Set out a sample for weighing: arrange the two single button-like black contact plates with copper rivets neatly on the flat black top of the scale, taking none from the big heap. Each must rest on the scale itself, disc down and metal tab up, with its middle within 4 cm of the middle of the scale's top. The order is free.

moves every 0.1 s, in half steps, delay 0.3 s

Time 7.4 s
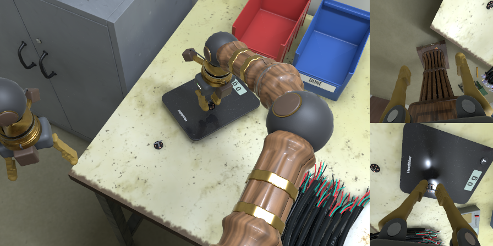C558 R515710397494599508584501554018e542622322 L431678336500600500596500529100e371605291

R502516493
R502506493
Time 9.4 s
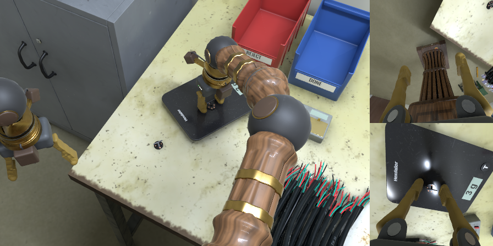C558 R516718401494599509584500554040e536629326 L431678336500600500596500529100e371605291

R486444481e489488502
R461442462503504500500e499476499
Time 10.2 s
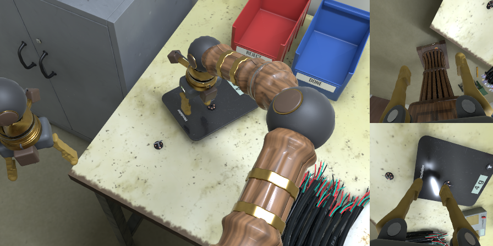C558 R503708391493599512586499551040e541619322 L431678336500600500596500529100e371606291

R437516447505508503500e458502522
R453522459504506504500e459512523
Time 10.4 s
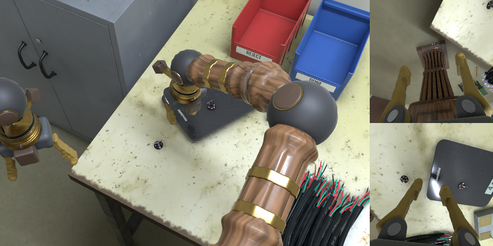C558 R495708384492599515587499549040e541615321 L431678336500600500596500529100e371606291

R468522470503504503500
R481518482
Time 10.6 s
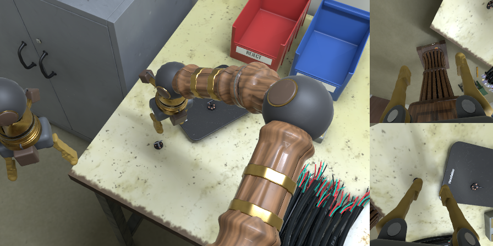C558 R489709380492598516588499547040e539613322 L431678336500600500596500529100e371606291

R492510488
hold
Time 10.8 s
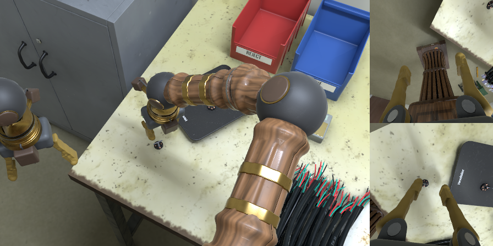C558 R484712376491598518589500545040e537612322 L431678336500600500596500529100e371606291

hold
hold
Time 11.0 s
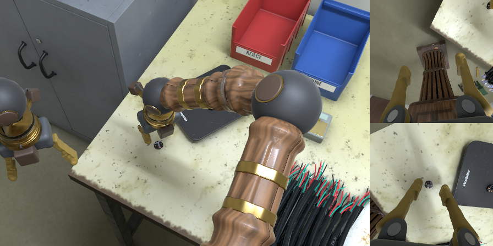C558 R482713375491598519590500544040e535612323 L431678336500600500596500529100e371606291

R502512496500502500500
R502526493500504500500
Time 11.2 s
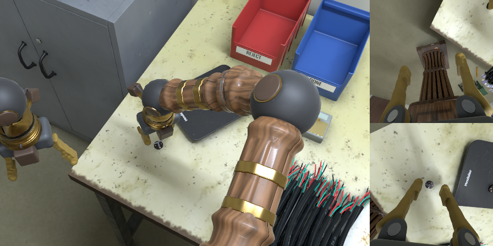C558 R482714374491598518590500544040e535612323 L431678336500600500596500529100e371606291

R502538493
R500538494503504500500
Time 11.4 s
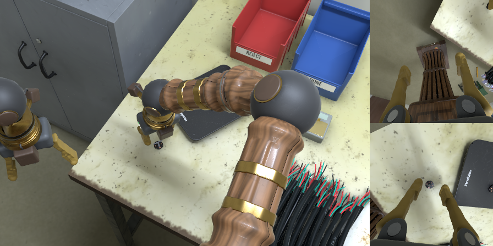C558 R482714374491598518590500544040e535612323 L431678336500600500596500529100e371606291

R500530494
R500518494
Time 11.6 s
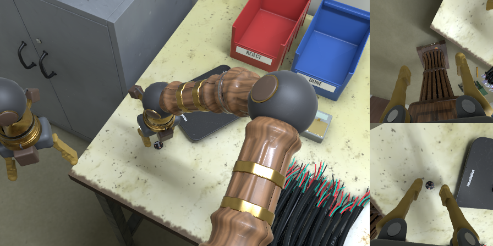C558 R482717374491598518590500543040e534613324 L431678336500600500596500529100e371606291

hold
hold
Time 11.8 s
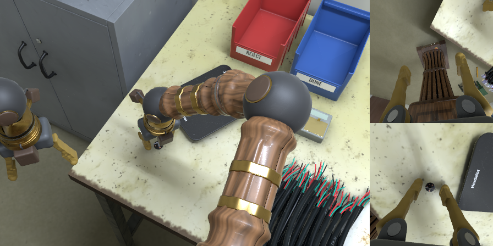C558 R482720374491598519591500542040e533614325 L431678336500600500596500529100e371606291

hold
R503498495500500500460
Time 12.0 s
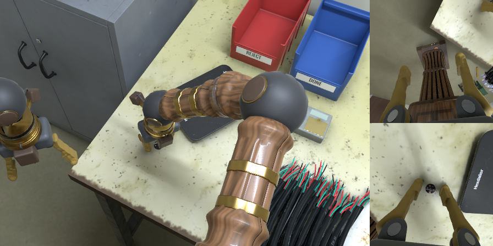C558 R482722374491598519591500542040e532615326 L431678336500600500596500529100e371606291

hold
hold
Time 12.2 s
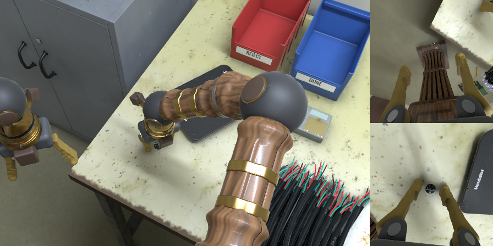C558 R482722374491598519591500542040e531615326 L431678336500600500596500529100e371606291

hold
hold
